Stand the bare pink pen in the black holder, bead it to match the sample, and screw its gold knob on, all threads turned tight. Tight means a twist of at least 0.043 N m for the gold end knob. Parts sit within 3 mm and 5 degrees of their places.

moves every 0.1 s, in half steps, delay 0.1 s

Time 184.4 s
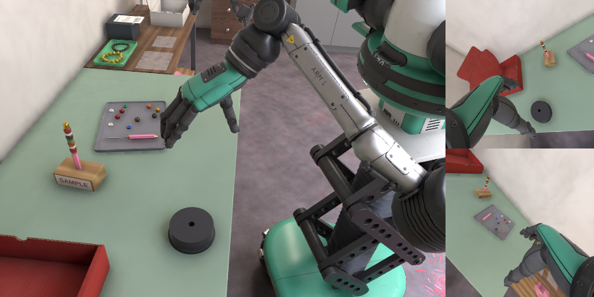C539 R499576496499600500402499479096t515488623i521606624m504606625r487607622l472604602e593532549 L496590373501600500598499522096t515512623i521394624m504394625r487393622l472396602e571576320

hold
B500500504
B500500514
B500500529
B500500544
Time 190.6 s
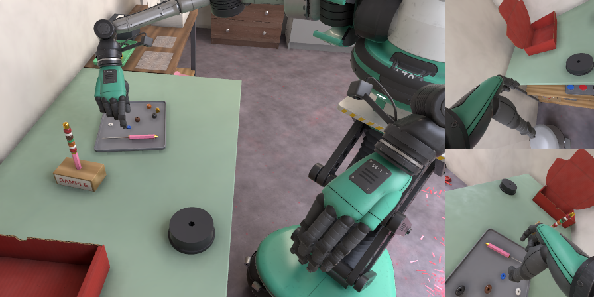C539 R441634443510599501510500401036t516510616i516580612m506544575r490540567l479539560e506566492 L544603331500600500588500548096t515512623i521394624m504394625r487393622l472396602e642583313

R502524500t501512493i501490498 L513556554500532500500
R502524501t500510498i501489500 L512550549500528500500
R502522500t501511500i501495500 L509536537502522500500
R502522500t501507500i501495500 L504524524502516500500
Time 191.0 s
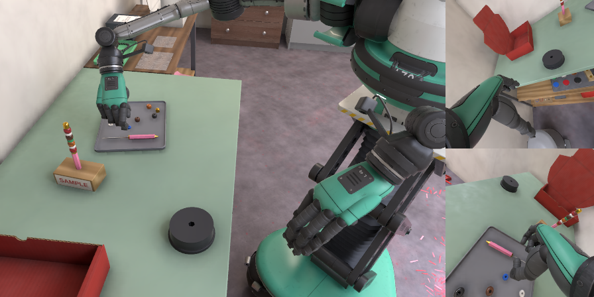C539 R442639443510599501510500401019t517522607i517569608m506544574r490540567l479539560e506568492 L547613340500600500595500530096t515512623i521394624m504394625r487393622l472396602e646586314

R502522500t501505500 L503512512
R502524500t500497499i500498499r500500499
R500524500t500502497i501491496m500500498r500501498l500500498 L500498502500500502500
R500522500t500501500i500499500m501500500r500501500l501500500
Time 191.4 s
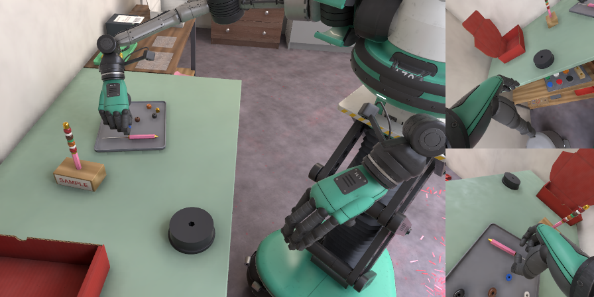C539 R442643443510599501511500401010t518529607i518564608m506543574r490540566l479539560e506570490 L547617343501600500597499523096t515512623i521394624m504394625r487393622l472396602e647587315

R500522500m500500501l500500501
R502520500t500505499i500497499m500500499r500500499l500500499
R500512500t500501500i500501500m499500500r500499500l500500501
hold
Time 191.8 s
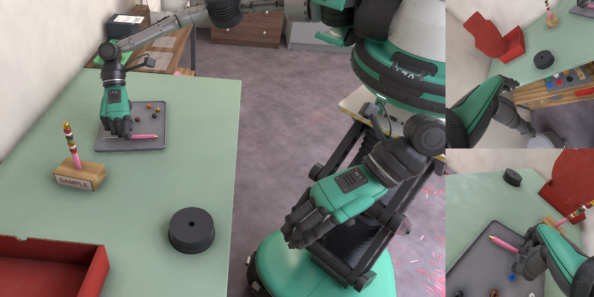C539 R442648443510599501510500401006t518531606i518561607m506543574r490541566l479539559e505572488 L547616344500600500597500523096t515512623i521394624m504394625r487393622l472396602e647588315

Rt500498501m500500501r500500501l500500501
hold
hold
R501510496
R502520493
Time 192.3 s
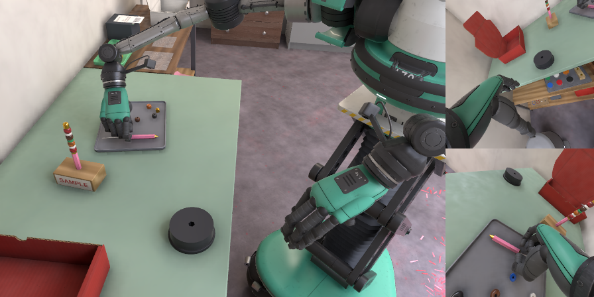C539 R442649443510600501510500401007t518531606i518563607m506543574r490540566l479539560e505572488 L547616344500600500597500523096t515512623i521394624m504394625r487393622l472396602e647588315

R502526493
R500520498
R500512500
Ri499500501
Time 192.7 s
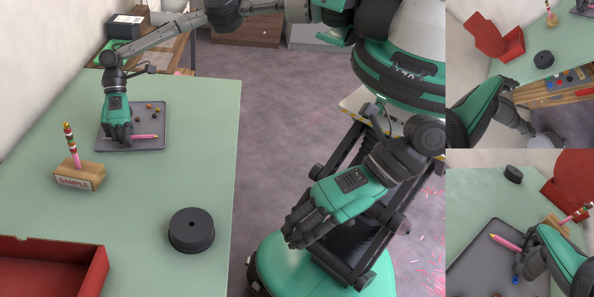C539 R442652442510599501510500401007t518531606i518563607m506543574r490540566l479539560e505574486 L547616344500600500597500523096t515512623i521394624m504394625r487393622l472396602e647587315

hold
hold
Rt500504501i500496501
hold
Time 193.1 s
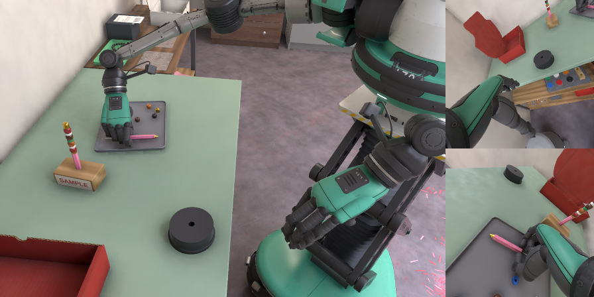C539 R442652442510600501510500401006t518531605i518562607m506543574r490540566l479539560e505574486 L548616344500600500597500523096t515512623i521394624m504394625r487393622l472396602e647588315

hold
Rt500503501i501496501
Rt500499500i500499500
Rt500501499i500497499m500500498r500500498l500500498
Rt500504498i500496498m500500497r500500497l501500497
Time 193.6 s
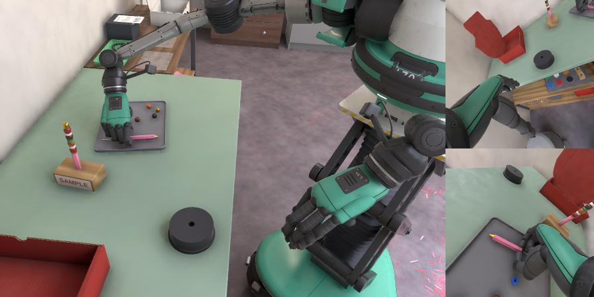C539 R442652442510600500510499401001t518535606i519559607m506543574r490540566l479539560e505574486 L548616344500600500597500523096t515512623i521394624m504394625r487393622l472396602e647588315

Rm500500497r500500497
Rt501505499i501495499m500500497r500500497l501501497
Rm500500497r500500497
hold
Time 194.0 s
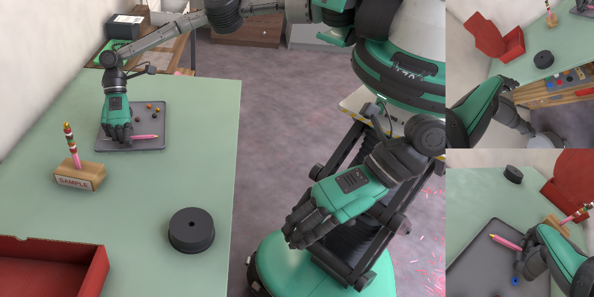C539 R442652442510600500510499401001t518535605i519558606m506543570r490540563l479539557e505574486 L547616344500600500597500523096t515512623i521394624m504394625r487393622l472396602e647588315

Rm500500497r500500497l500500498
hold
R503508503m500500497r500501497l500500498
R501492504
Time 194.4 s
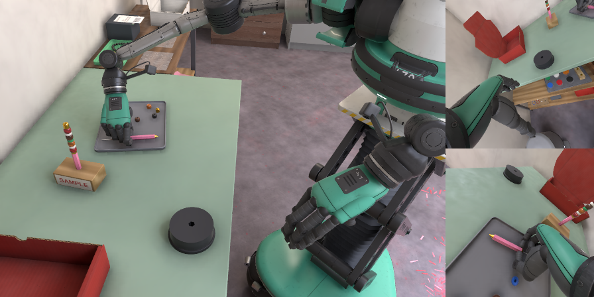C539 R442652442510600500510499401000t518535605i519558607m506543566r491540559l479540554e505574486 L547616344500600500597500523096t515512623i521394624m504394625r487393622l472396602e647588315

R501472504t500505498m500501497l500501498e499478515
R500446500t500506498i500494498r499501498
R501430498
R504422493499498502500 L502500500
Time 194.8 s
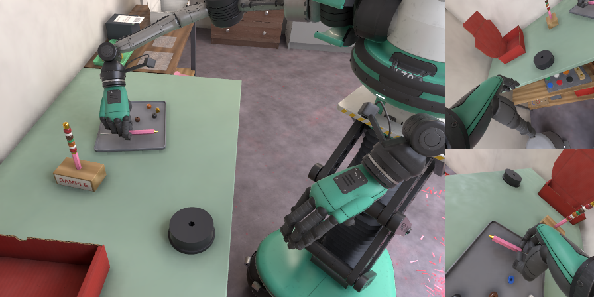C539 R442645442510600501511500401000t518536606i518557608m506544563r490541557l478541552e505571489 L547616344500600500597500523096t515512623i521394624m504394625r487393622l472396602e647588315

R510422483498498509500i501494497m500501500r500502499l500501499
R526434455496496524500
R545450423493496539500
R562464398490494550500t501506497
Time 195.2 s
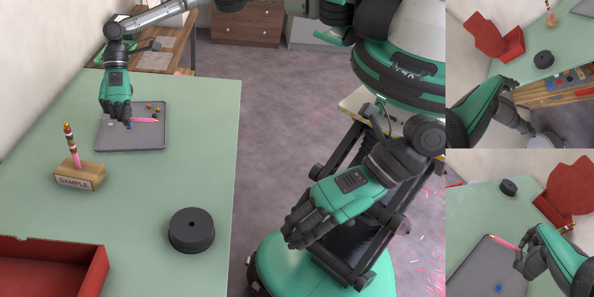C539 R445631436499600499512499401000t518536606i518557608m506545563r490543556l478542551e508564498 L547616344500600500597500523096t515512623i521394624m504394625r487393622l472396602e647588315

R570472388487492555500
R568480389485492555500
R563486394486492553500
R555488404487492548500
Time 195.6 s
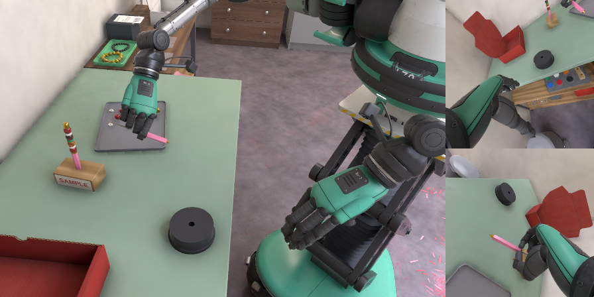C539 R458625412459590490518497402000t518536606i518557608m506545563r490543556l478542551e515560508 L547616344500600500597500523096t515512623i521394624m504394625r487393622l472396602e647588315

R549488416490492542500
R546488425491494537500
R542490428491496537500
R542490426491494537500
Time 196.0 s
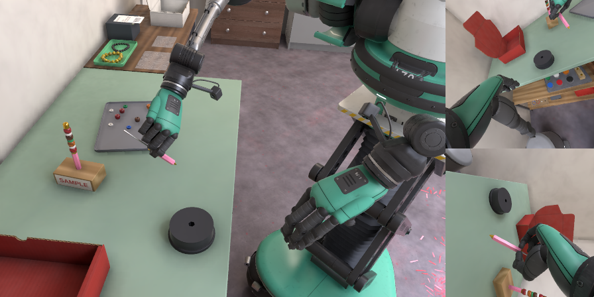C539 R466623397439577482523496403000t518536606i518557608m506545563r490543556l478542551e514562506 L547616344500600500597500523096t515512623i521394624m504394625r487393622l472396602e647588315

R543490424491494539500
R544488419490494542500
R551486405487494548500
R556488394487494555500
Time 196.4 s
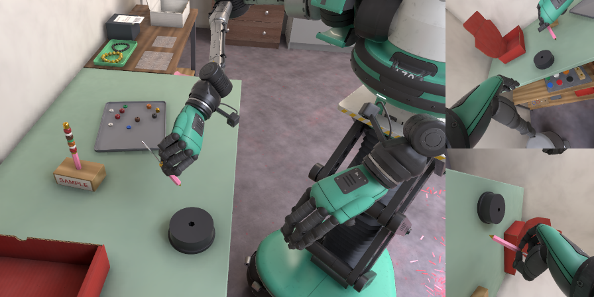C539 R474620381421557475528497404000t518536606i518557608m506545563r490543556l478542551e509568498 L547616344500600500597500523096t515512623i521394624m504394625r487393622l472396602e647588315

R555500398486494553500
R544514417488494544500
R527530452495496528500
R512534481
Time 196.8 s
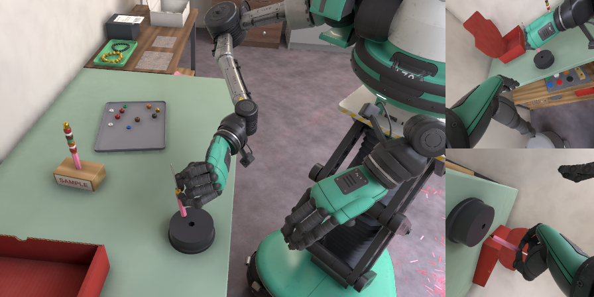C539 R484620362409527468533499405000t518536606i518557608m506545563r490543556l478542551e507583483 L547616343500600500597500523096t515512623i521394624m504394625r487393622l472396602e647588315

R501522498499500504500
hold
hold
hold
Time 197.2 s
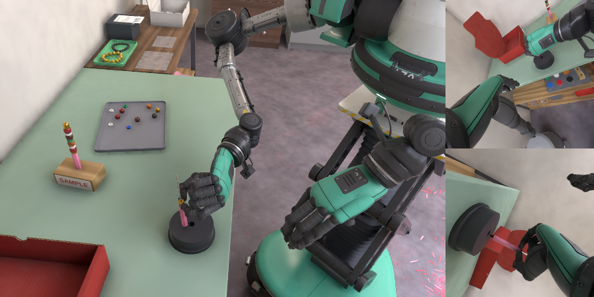C539 R484624361408524468533499405000t518536606i518557608m506545563r490543556l478542551e508588479 L547616344500600500597500523096t515512623i521394624m504394625r487393622l472396602e647588315

R506500501505498505500
R513500501508496508500
R521498501514496513500
R523496501516496517500
R522496499514496515500
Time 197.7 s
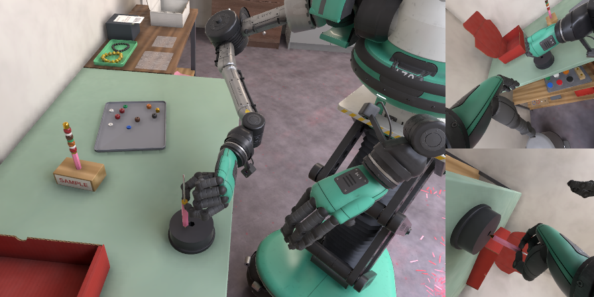C539 R486624361408520468534506406000t518536606i518557608m506545563r490543556l478542551e508587479 L547616344500600500597500523096t515512623i521394624m504394625r487393622l472396602e647588315

R515496501509496510500
R508498500505498505500
hold
Rt500505498i501494496
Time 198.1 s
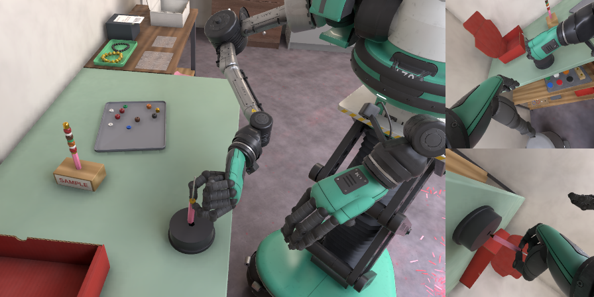C539 R490623361407515467536516408000t518536606i518557608m506545563r490543556l478542551e507587478 L547616344500600500597500523096t515512623i521394624m504394625r487393622l472396602e647588315

hold
hold
R500498500504500499500
R500500500506502499500
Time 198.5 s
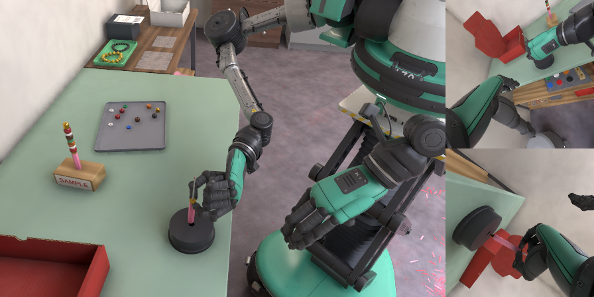C539 R490623361407515467536516408000t518536606i519557608m506545563r490543556l478542551e507587478 L547616344500600500597500523096t515512623i521394624m504394625r487393622l472396602e647588315

R500504500506502499500
R502510500
R502512500501500498500
R502512501
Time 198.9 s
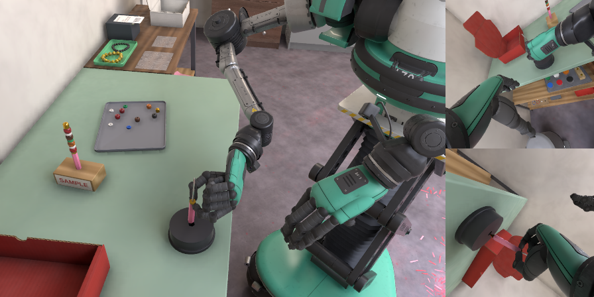C539 R490624361407517468535519408000t518536606i519557608m506545563r490543556l478542551e507587477 L547616344500600500597500523096t515512623i521394624m504394625r487393622l472396602e647588315

R500508500
hold
hold
hold
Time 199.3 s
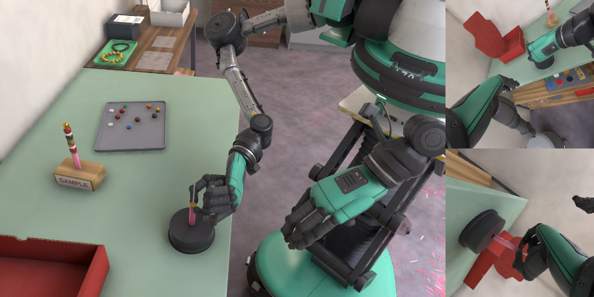C539 R490626361407518468535518408000t518536606i519557608m506545563r490543556l478542551e507588477 L547616344500600500597500523096t515512623i521394624m504394625r487393622l472396602e647588315

R499502502502500501500
R499504502502502501500
R500504500
R501502498
R501502498
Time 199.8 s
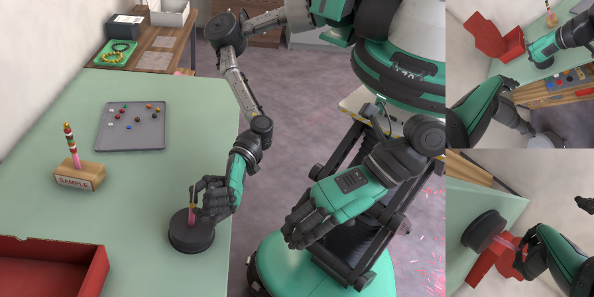C539 R490626361407518469534520408000t518536606i519557608m506545563r490543556l478542551e507588476 L547616344500600500597500523096t515512623i521394624m504394625r487393622l472396602e647588315

hold
R499502502493500498500
R498502509486500493500
R495504514480500493500
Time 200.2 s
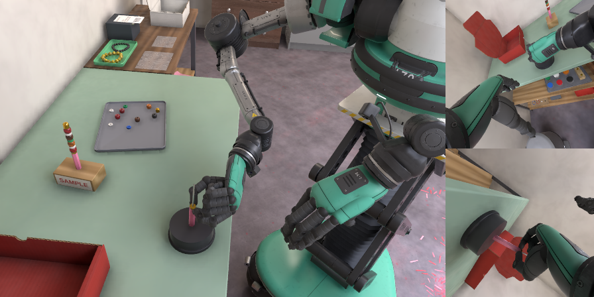C539 R490627361407518469534517408000t518536606i519557608m506545563r490543556l478542551e507588476 L547616344500600500597500523096t515512623i521394624m504394625r487393622l472396602e647588315

R496502515480500493500
R497504511486498495500
hold
R500500500498500500500
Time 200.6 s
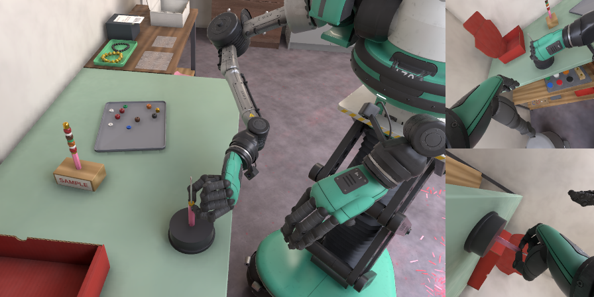C539 R489628363408519466536505407000t518536606i519557608m506545563r490543556l478542551e509589481 L547616344500600500597500523096t515512623i521394624m504394625r487393622l472396602e647588315

hold
hold
R500506502
R500510502498502500500
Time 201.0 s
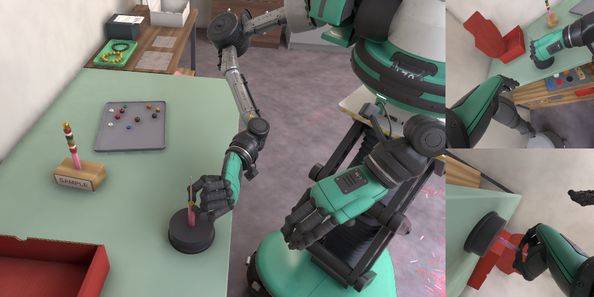C539 R489628363408518466535504406000t518536606i519557608m506545563r490543556l478542551e509590481 L547616344500600500597500523096t515512623i521394624m504394625r487393622l472396602e647588315

R500514502
R500512500498502500500
R500508500
hold
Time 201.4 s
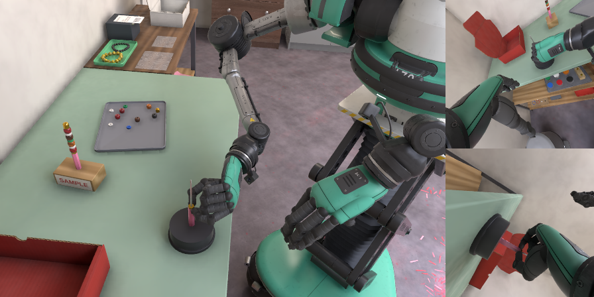C539 R489630363407518467534503406000t518536606i519557608m506545563r490543556l478542551e510591481 L547616344500600500597500523096t515512623i521394624m504394625r487393622l472396602e647588315

hold
Rt500503499i501497498
Rt501500500i500499500
Rt500499500i500501500
Rt500498500i499502500
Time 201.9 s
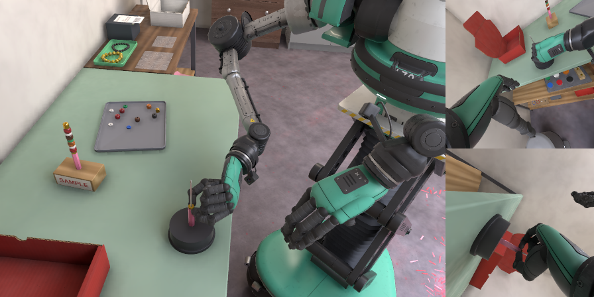C539 R489630363407518467534503406001t518535606i519557608m506545563r490543556l478542551e510591480 L547616344500600500597500523096t515512623i521394624m504394625r487393622l472396602e647588315

Rt500497501i500503500
Rt500496500i499505500m500500501r500499501l500500501
Rt500496500i499505500m500499505r500498504l500498504
Rm500500506l500499503
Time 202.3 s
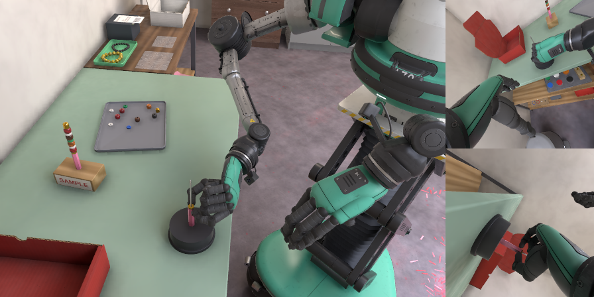C539 R489630364407518467534503406006t518532607i518560608m506545563r490543556l478542551e510591481 L547616344500600500597500523096t515512623i521394624m504394625r487393622l472396602e647588315

Rm500500506r500499506l500499504
Ri500501500m500500505l500500503
R509498504m500499504r500500502l500500503
R527496510m500499503r500500502
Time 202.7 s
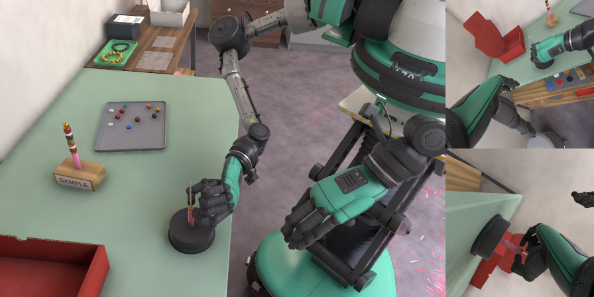C539 R489630363407518467534503406010t518530607i518564608m506545571r490541562l478540556e510591480 L547616344500600500597500523096t515512623i521394624m504394625r487393622l472396602e647588315

R545492518r500500502l501500502
R556488526500502498500m500500501e501498512
R537476542493512489500m500500501r500500502
R494460567486526477500l500499501
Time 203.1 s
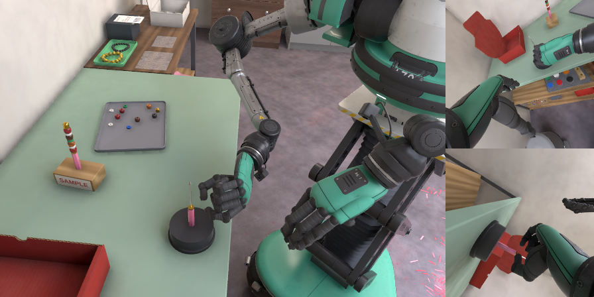C539 R497629367407518467534503406009t518530607i518565608m506544574r490541564l478540558e511592482 L547616344500600500597500523096t515512623i521394624m504394625r487393622l472396602e647588315

R453448586480536468500r500499501
R431442595478542462500
R423442597476544461500
R421442598475544459500
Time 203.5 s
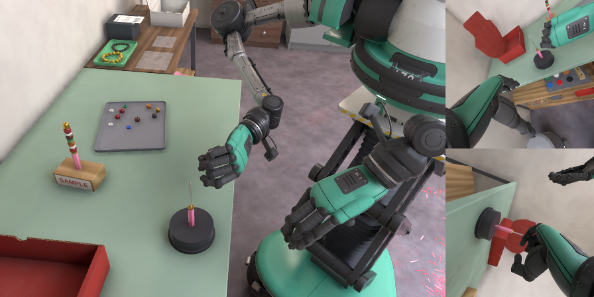C539 R491621383408534484512487402010t518529607i518565608m506543574r490540566l478539559e511583494 L547616344500600500597500523096t515512623i521394624m504394625r487393622l472396602e647588314

R421450598475544459500
R421460598475546459500
R421474599477546458500
R419486600478544460500
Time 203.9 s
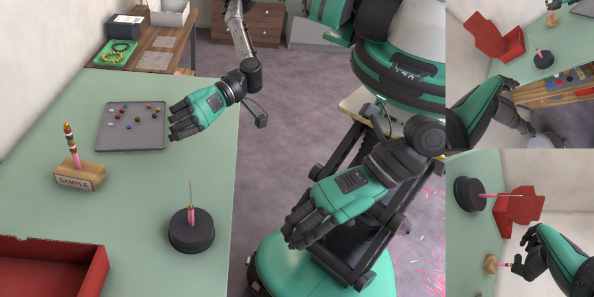C539 R474612406422562504472471409010t518529607i518565608m506543574r490540566l478539559e516561509 L547616344500600500597500523096t515512623i521394624m504394625r487393622l472396602e647588314

R417500600476544461500
R417516600476544461500
R417530600475544459500e526470522
R420546602477544458500
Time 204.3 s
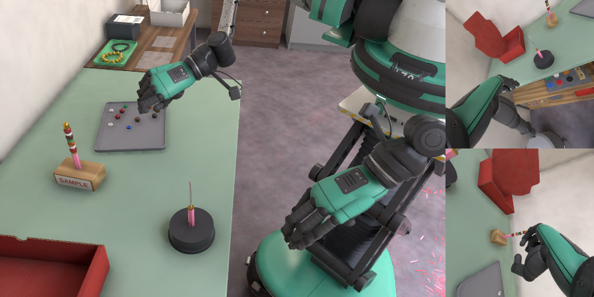C539 R458614426445583513438470427010t518529607i518565608m506543574r490540566l478539559e523551516 L547616344500600500597500523096t515512623i521394624m504394625r487393622l472396602e647588315

R420556602478544460500
R422568603478542460500
R422568601478542460500
R421570599476542461500
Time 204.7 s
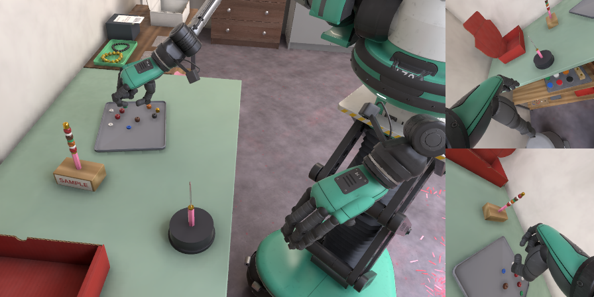C539 R445624444471595511415480451010t518529607i518565608m506543574r490540566l478539559e523550516 L547616344500600500597500523096t515512623i521394624m504394625r487393622l472396602e647587315

R430570593479538466500
R441570580486528475500
R459562559492516485500
R475548539496508493500
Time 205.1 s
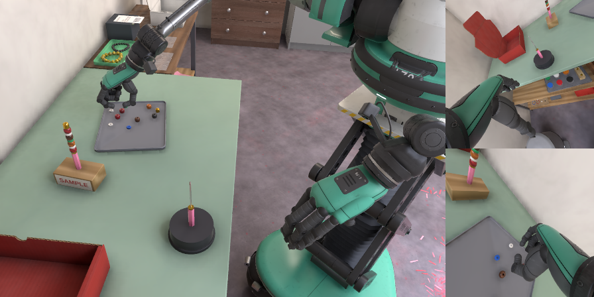C539 R431639462497600501403497475010t518529607i518565608m506543574r490540566l478539559e519556513 L547616344500600500597500523096t515512623i521394624m504394625r487393622l472396602e647587315

R487530524
R496514509
hold
hold
